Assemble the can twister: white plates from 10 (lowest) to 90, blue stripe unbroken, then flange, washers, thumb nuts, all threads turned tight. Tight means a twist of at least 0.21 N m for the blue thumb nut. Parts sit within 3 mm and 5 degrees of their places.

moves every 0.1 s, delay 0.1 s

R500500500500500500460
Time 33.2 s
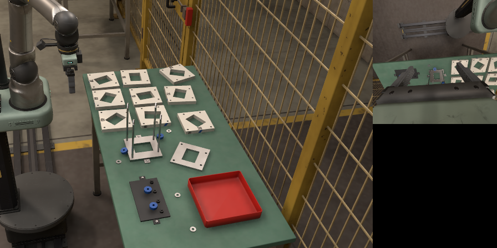C538 R419730595500600500470500596110e361679664

R504502500500500499460
R511506500501500498460
R521512501501501496468
R531518501501502494500
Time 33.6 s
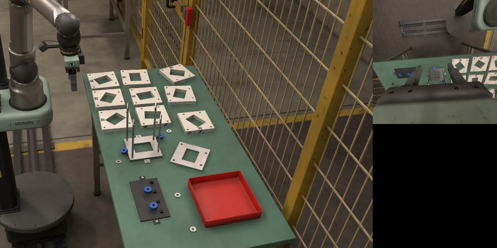C538 R424733595503600501471500596042e363679663

R538521503502501493500
R542523502503501492500
R543524502502502492500
R543524502502502492500
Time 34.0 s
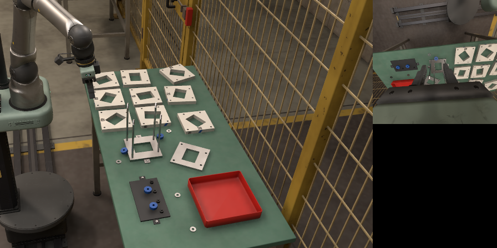C538 R442743596514599504474500596042e370681658

R543524502502502491500
R542524501502502491500
R538521502502502492500
R533518501501501493500
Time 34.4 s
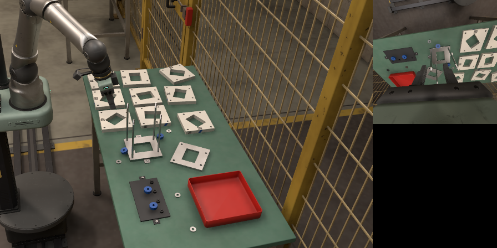C538 R460754597526596507476499597042e378684653

R525513501500501495500
R516508501500501496500
R508504501
hold
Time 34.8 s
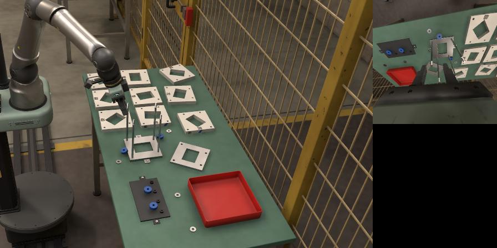C538 R468758597532595507477500597042e381686651

hold
hold
hold
R500501500
R499509501501499500500
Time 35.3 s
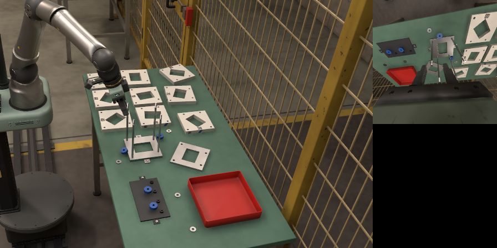C538 R468758597532594507477500597042e381686651

R498520503501499499500
R496533505500499498500
R495543508500498497500
R494550508501497497500
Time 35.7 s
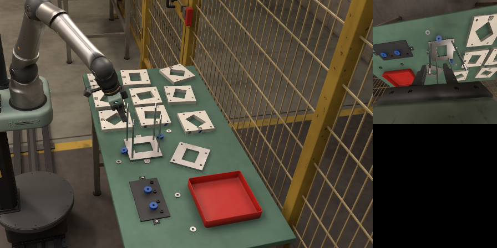C538 R466772600534593509475500597042e382686650

R494553508501497497500
R495553508501498497500
R495552507501498497500
R496548505
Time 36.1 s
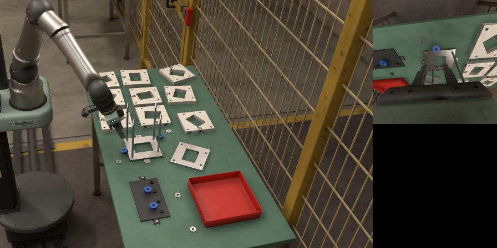C538 R464796603538592512471500596042e385690643

R498540503500499499500
R499529501
R500517500
R500508500
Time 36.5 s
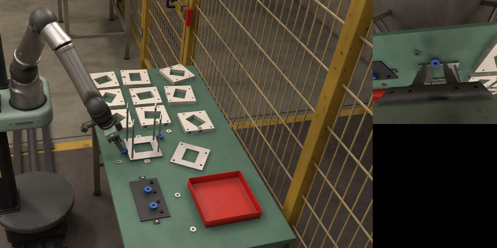C538 R464809604539591512470500595042e389694637

hold
hold
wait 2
R503507501500501500500
R505514502500502500500
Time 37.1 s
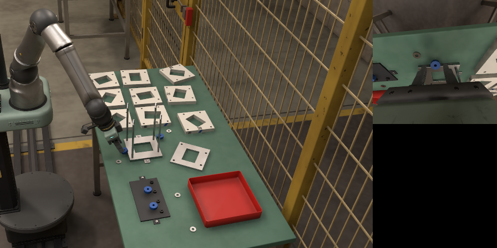C538 R464810604539591512471500596042e389695637

R506515503
R505511502
R504508501
R502505500
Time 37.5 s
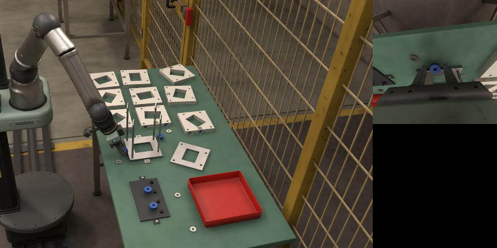C538 R466816605539591512472500596042e392698634

R501502501
hold
R500500500
R500500500500500500460
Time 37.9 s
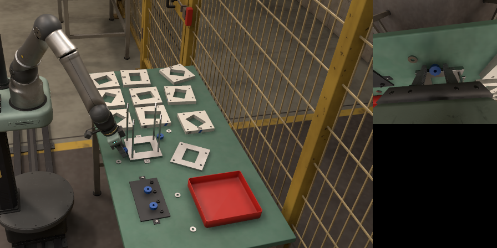C538 R466817605539591512472500596042e393698634

R500500500500500500460
R500500500500500500466
hold
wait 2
R499493500500500501500
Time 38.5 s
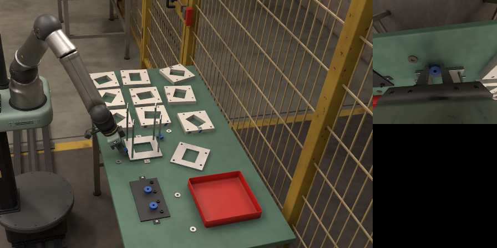C538 R466817605539591511472500596028e393698634

R497485500499500502500
R492483499498500505500
R487487498498500508500
R482492498497500511500
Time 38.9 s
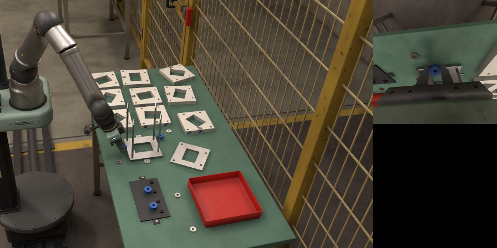C538 R464811604534593510472500596028e392694640

R478498497496500514500
R480503497496500513500
R484506498497500510500
R490508499498500507500
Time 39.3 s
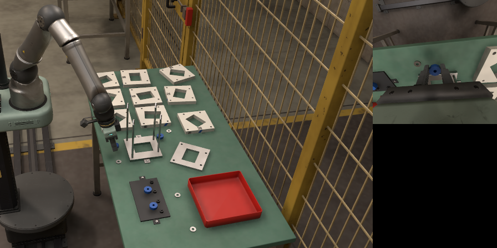C538 R455811603517598505472500596028e395694646

R495509499499500504500
R498510500
R499509500
R500508500
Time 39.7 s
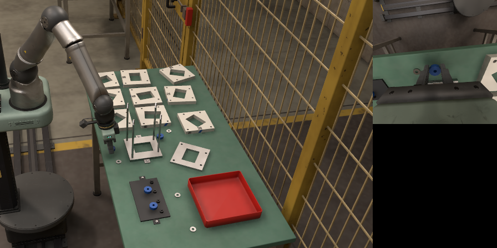C538 R453815603512599504472500596028e397695645

R500507500
R500505500
hold
hold
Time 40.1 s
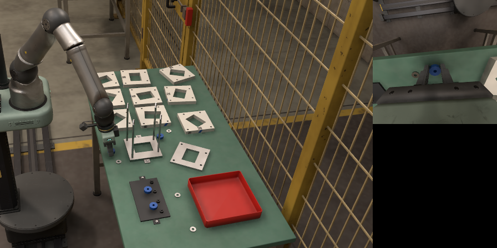C538 R453817603512599504472500596028e398696645

R500500500500500500513
hold
hold
hold
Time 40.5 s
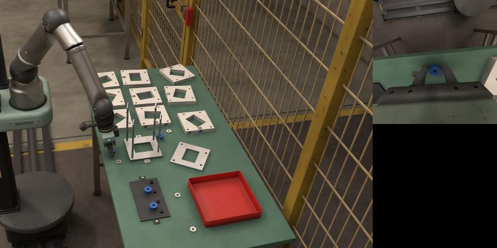C538 R453817603512599504472500596041e398696645

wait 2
R500498500
R500491500
R501481501500500500479
R501468504
R502458507500499501500
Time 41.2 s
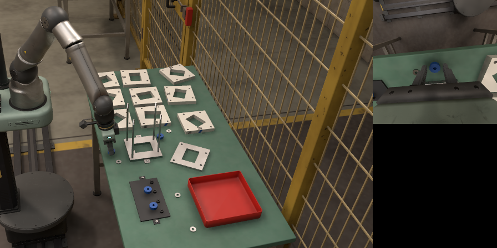C538 R453811604512599504472500596020e394693648

R503452510
R503450513500498501500
R503449514499498502500
R504450514
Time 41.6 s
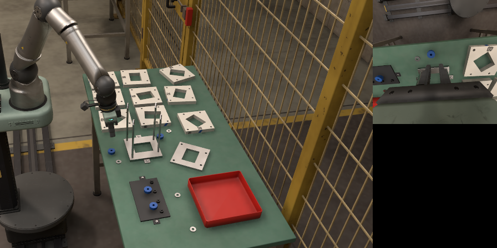C538 R454790608510599503470500595020e386686657

R505451515500498501500
R505452517500498501500
R506461523500498502500
R508474529
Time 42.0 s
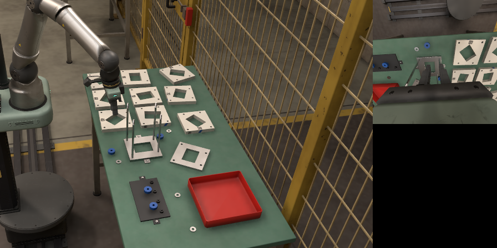C538 R456768616509600502468501595020e379682663

R511490536500498501500
R512503542500498501500
R513513545500499502500
R513518546500499501500
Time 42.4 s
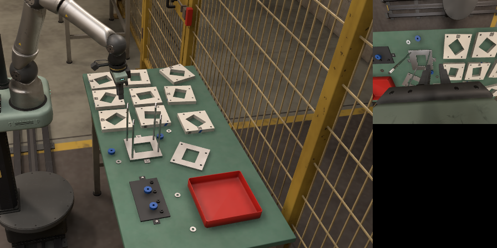C538 R461765633506600502465500594020e378682667

R514520547500498501500
R513520547500498501500
R513521546499498501500
R513522546499498501500
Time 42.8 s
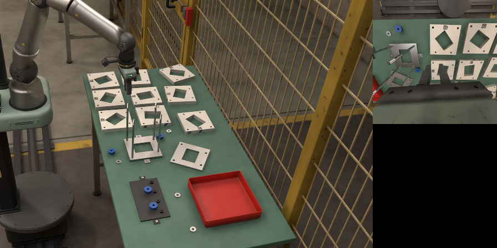C538 R467774654504600502463500593020e383683671

R514521547500498501500
R513521547
R513521546500499501500
R513521546500498501500
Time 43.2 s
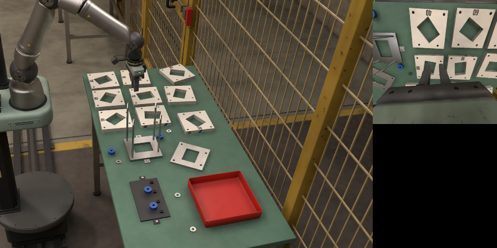C538 R473784674503600501461500592020e391686676

R514521546500498501500
R513521546499498501500
R512523545
R511526541500499501500
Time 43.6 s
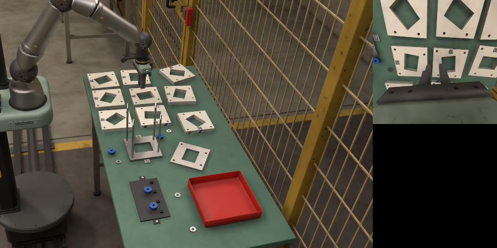C538 R479793695501600500458500591020e401692683

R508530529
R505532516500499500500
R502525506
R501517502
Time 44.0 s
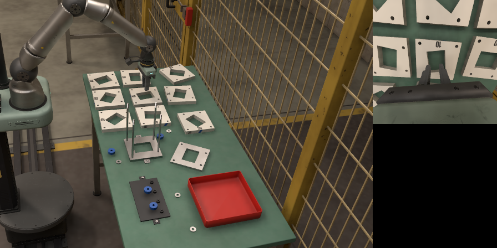C538 R481806706499600500457500590020e409698688

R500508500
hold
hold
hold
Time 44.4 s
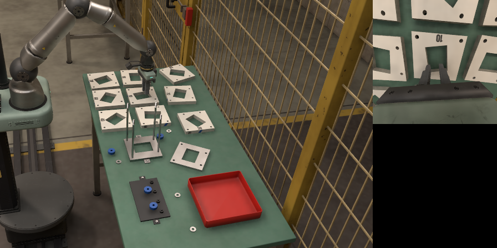C538 R482809707500600500457500590020e410699688

hold
R496500500
R492500500
R492500501
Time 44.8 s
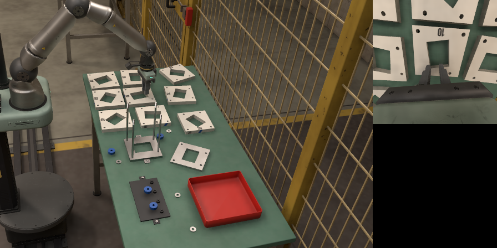C538 R480809706500600500457500590020e409698688

R494500501
hold
hold
R500500500
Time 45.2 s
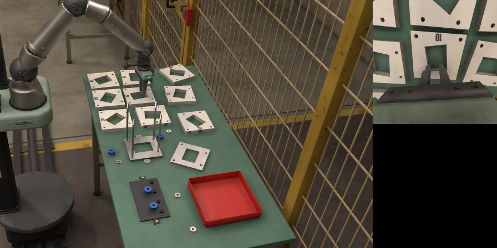C538 R478809707500600500457500590020e408697688

hold
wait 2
R495500500
R490500500500499500500
R490500500
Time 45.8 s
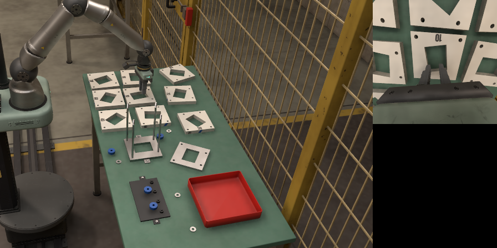C538 R477809707500600500457500590020e406696688

R493500499500499500500
hold
R499499500
hold
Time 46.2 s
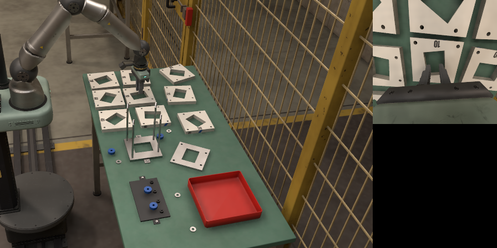C538 R474809706500600500456500590020e405695688

hold
hold
R500509500
R500518500
R500519501
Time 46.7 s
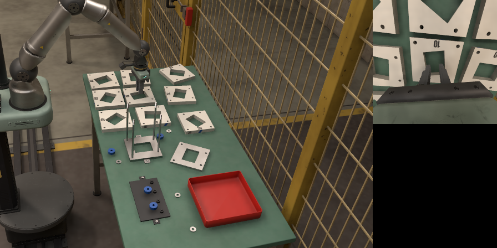C538 R474812707500600500456500590020e407697688

R500515500
R500510500
R500505500500500500518
hold
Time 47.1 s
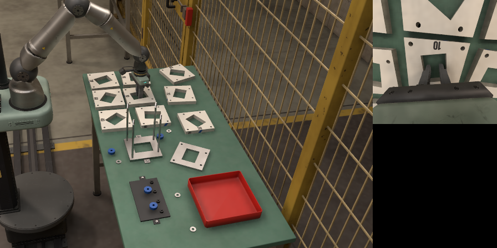C538 R474818707500600500456500590020e409698689

hold
hold
hold
hold
R500491500500500500514
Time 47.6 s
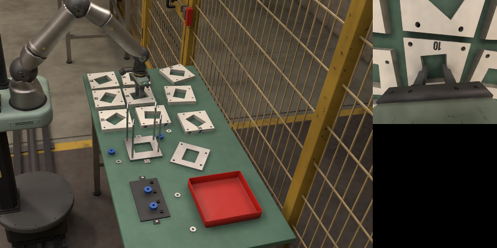C538 R474818707500600500456500590037e410698689

R500481498
R501469492
R502461484
R503460472
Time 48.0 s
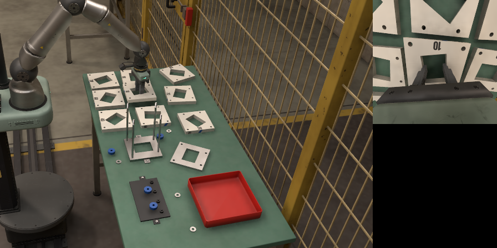C538 R474806703500600500456500590040e403694686

R504464464
R505466460
R505467459
R505467459
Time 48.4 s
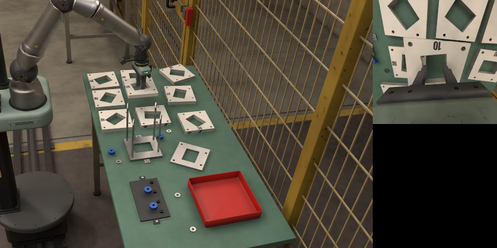C538 R477790686500600500456500590040e397689679

R504467459
R504466459500499500500
R505467459
R505468459
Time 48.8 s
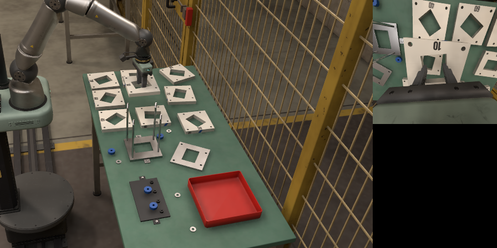C538 R479775668500600500455500589040e393687673

R505469459
R505473456
R505478453
R506483451
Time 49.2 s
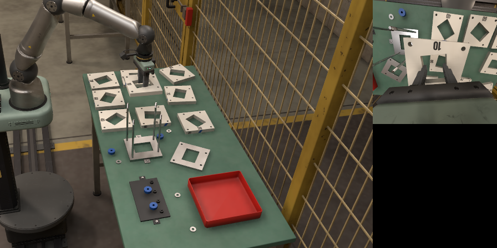C538 R481763648500600500455500589040e394688668

R506488450
R506495448
R505499449
R505503455
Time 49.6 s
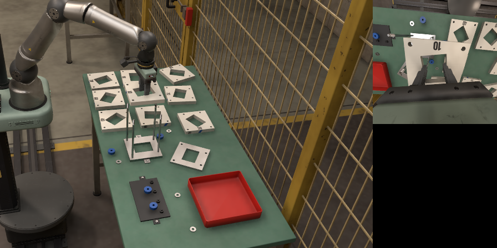C538 R484760625500600500455500589040e400693659

R504506463
R503507476
R501507487
R500504495
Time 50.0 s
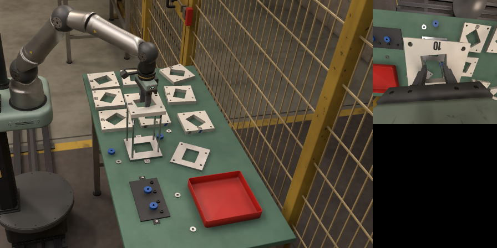C538 R485763613500600500455500589040e404697653

R500501499
hold
hold
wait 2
R500502500
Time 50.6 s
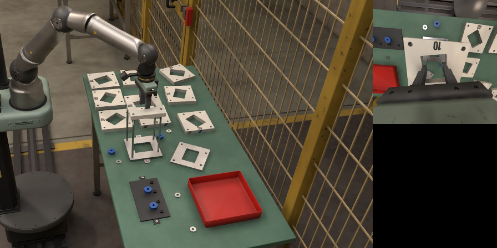C538 R485764613500600500455500589040e404697653

R500504500
R500505500
R500505500
R500505500
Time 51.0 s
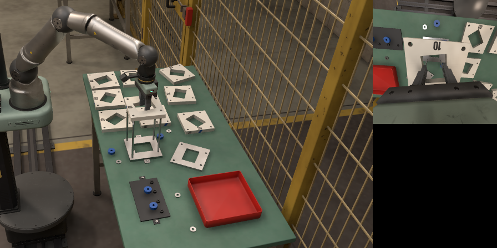C538 R485766613500600500455500589040e405697653

R500505500
R500504500
hold
hold
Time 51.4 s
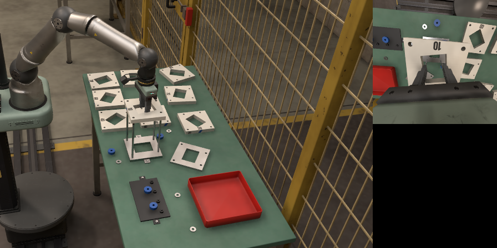C538 R485768613500600500455500589040e405698653

hold
R500509500500497500500
R500517500500496500500
R499513500500502500500
R499506500500505500500
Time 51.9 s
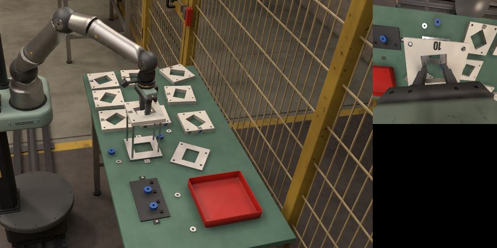C538 R485772613500600500455500589040e405698653

R499503500500502500500
R499502499500499500500
hold
hold
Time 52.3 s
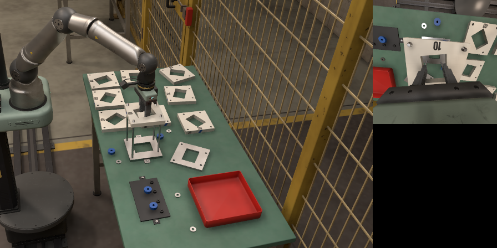C538 R485773613500600500454500589040e406698653

hold
hold
R500508500
R500518500
R500531500
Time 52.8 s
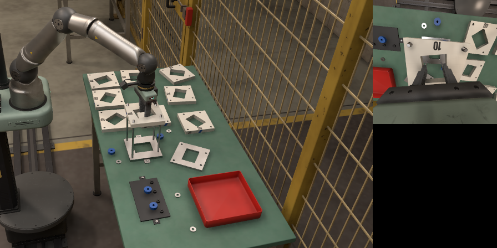C538 R485776613500600500455500589040e406699653

R500540500
R500546500
R500549500
R500547500
